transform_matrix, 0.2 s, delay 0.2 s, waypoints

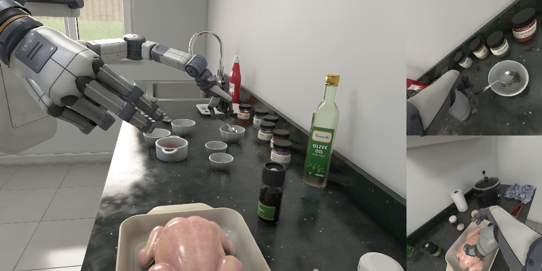R 557 -290 285, 50 56 -66, 74 -68 -1, 59, tips 14 10 124, 24 83 126, 7 83 125, -10 40 66, -21 39 59. L 504 444 52, -6 2 -100, -76 -65 3, 0, tips 18 -39 106, 19 -55 108, 7 -45 63, -10 -42 56, -22 -42 51. Camera 731 -617 388, -25 91 -35, 96 27 3
right matrix: 0.451 0.737 0.504 0.557 0.483 -0.676 0.556 -0.290 0.750 -0.008 -0.661 0.285; gripper: 0.059; thumb: 0.014 0.010 0.124; index: 0.024 0.083 0.126; middle: 0.007 0.083 0.125; ring: -0.010 0.040 0.066; little: -0.021 0.039 0.059
left matrix: 0.646 -0.761 -0.058 0.504 -0.762 -0.647 0.021 0.444 -0.054 0.031 -0.998 0.052; gripper: 0.000; thumb: 0.018 -0.039 0.106; index: 0.019 -0.055 0.108; middle: 0.007 -0.045 0.063; ring: -0.010 -0.042 0.056; little: -0.022 -0.042 0.051

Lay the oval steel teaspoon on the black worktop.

right matrix: 0.453 0.735 0.504 0.557 0.481 -0.678 0.556 -0.290 0.750 -0.009 -0.661 0.285; gripper: 0.058; thumb: 0.015 0.009 0.124; middle: 0.007 0.084 0.125; ring: -0.010 0.041 0.066
left matrix: 0.645 -0.762 -0.061 0.501 -0.762 -0.647 0.023 0.445 -0.058 0.032 -0.998 0.065; thumb: 0.018 -0.044 0.103; index: 0.020 -0.051 0.105; ring: -0.010 -0.043 0.055; little: -0.022 -0.042 0.052
